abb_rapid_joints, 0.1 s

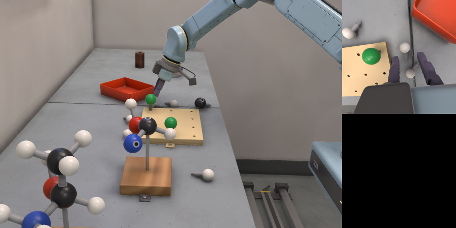R joints 49 55 16 77 -3 39 -61, 605 -398 61, 39 3 -92, 7 -100 0, 37. Torso joints 482. Base. Camera 554 819 475, 0 -93 -37, -100 -1 3
MoveAbsJ [49.3,54.8,15.6,77.1,-3.4,38.6,-60.7], vmax, fine, tool0;
g_MoveTo 36.6;
Set_torso [482.1];
Set_base [0.0,0.0,0.0];

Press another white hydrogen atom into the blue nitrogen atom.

MoveAbsJ [49.2,55.0,15.5,77.1,-3.3,38.4,-60.6], vmax, fine, tool0;
